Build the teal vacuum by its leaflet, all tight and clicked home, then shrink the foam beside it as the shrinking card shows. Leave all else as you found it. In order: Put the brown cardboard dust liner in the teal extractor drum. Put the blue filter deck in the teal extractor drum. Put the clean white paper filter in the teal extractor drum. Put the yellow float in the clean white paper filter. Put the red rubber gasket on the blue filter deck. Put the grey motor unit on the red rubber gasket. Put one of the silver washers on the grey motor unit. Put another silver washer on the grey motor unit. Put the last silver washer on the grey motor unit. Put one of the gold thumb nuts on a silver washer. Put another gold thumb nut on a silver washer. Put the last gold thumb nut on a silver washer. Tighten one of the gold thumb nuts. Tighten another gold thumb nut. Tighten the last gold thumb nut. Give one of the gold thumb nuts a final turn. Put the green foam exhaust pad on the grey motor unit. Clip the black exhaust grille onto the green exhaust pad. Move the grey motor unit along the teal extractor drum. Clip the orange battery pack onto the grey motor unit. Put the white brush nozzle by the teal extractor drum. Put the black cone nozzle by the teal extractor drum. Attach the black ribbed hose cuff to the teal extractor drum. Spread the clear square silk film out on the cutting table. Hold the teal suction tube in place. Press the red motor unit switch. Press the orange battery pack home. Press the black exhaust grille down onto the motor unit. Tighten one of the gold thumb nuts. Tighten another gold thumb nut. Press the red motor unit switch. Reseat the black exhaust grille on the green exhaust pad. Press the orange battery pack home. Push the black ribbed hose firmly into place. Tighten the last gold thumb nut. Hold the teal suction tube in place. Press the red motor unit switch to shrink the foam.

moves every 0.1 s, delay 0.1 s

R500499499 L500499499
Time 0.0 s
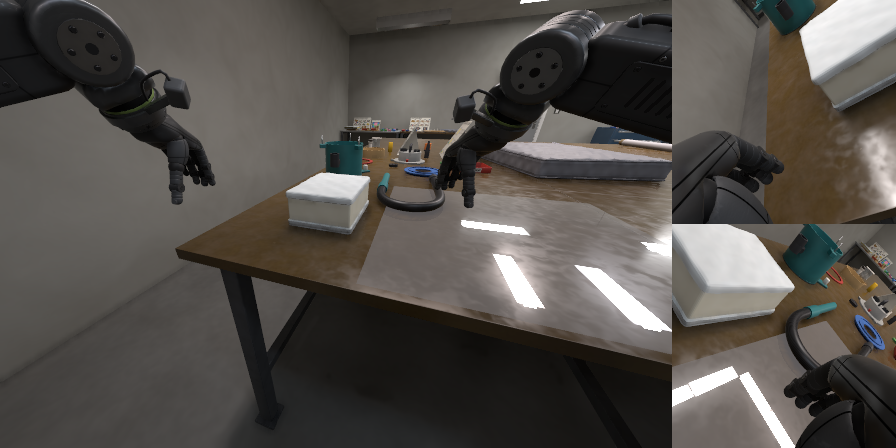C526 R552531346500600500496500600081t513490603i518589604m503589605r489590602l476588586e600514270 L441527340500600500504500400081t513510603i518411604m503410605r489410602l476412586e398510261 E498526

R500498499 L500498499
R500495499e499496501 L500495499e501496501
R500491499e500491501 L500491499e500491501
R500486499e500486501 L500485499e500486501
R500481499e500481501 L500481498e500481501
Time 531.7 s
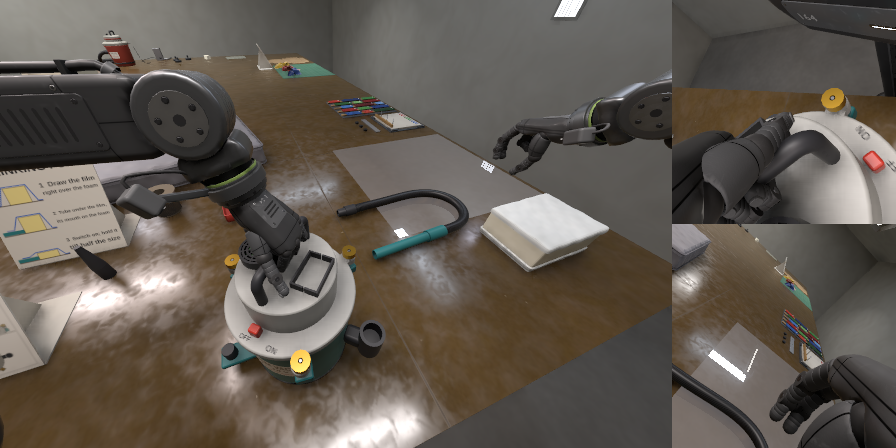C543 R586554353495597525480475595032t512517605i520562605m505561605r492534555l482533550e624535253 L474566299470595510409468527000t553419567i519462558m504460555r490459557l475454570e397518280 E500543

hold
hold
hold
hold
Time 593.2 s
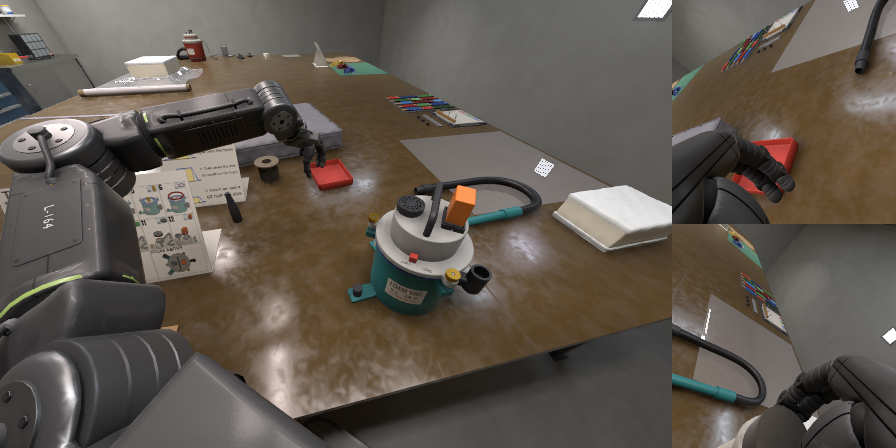C543 R632537298507597525527474593036t512513604i520561605m505562605r491536547l482535542e622537199 L483575384503600503463504407045t513490604i519432605m506432605r492466555l482467550e411537318 E528543

L441519523499467501500
L441520522499467501500
L441520522499467501500
L440520521499466501500
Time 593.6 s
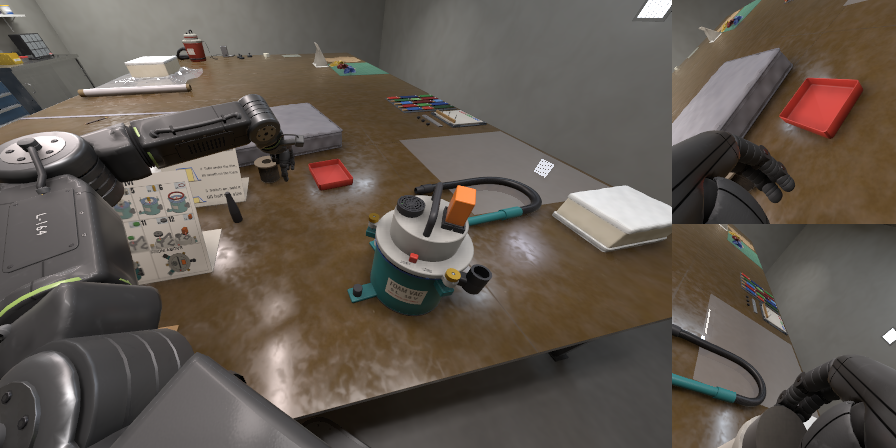C543 R632537298507596525527474593036t512513604i520561605m505562605r491536547l482535542e622537199 L463582392501600502501502400045t513490604i519432605m506432605r492466555l482467550e407540316 E528543

L440520520499466501500
L439520518500466501500e502504503
L439520515500467501500e503504504
L439519514500467501500e505503505
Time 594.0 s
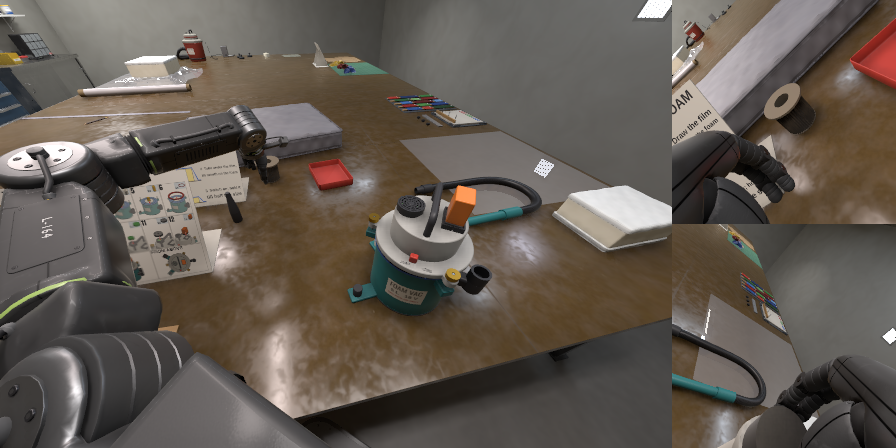C543 R632537298507596525527474593036t512513604i520561605m505562605r491536547l482535542e623537199 L442590399501600501540501408045t513490604i519432605m506432605r492466555l482467550e406543315 E528543

L438520513499467501500e508504507
L438520513499466500500e512504510
Rt504539486i497477492 L439520512499466500500e516506513
L446525511499470501500e520509515
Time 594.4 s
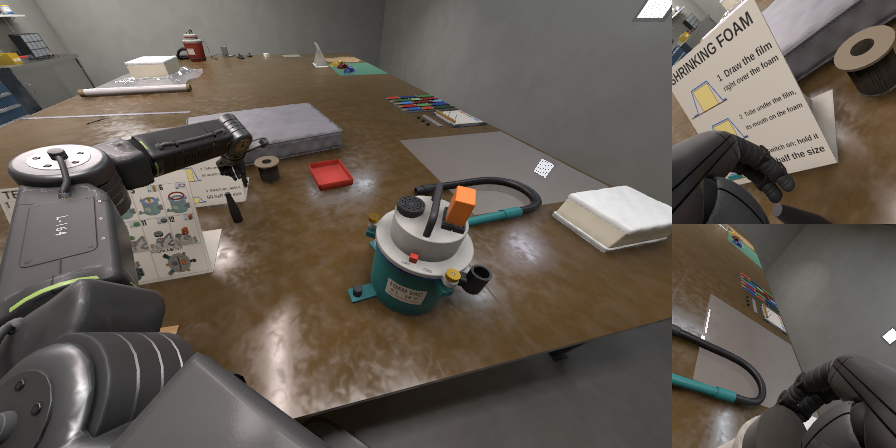C543 R632537298507596525527474593036t512513604i520561605m505562605r491536547l482535542e623537199 L421597404501600500572499431045t513490604i519432605m506432605r492466555l482467550e407544317 E528543

L458533508500477501500e521511517
L473533505500485501500e518512513
L487521502
L495509500
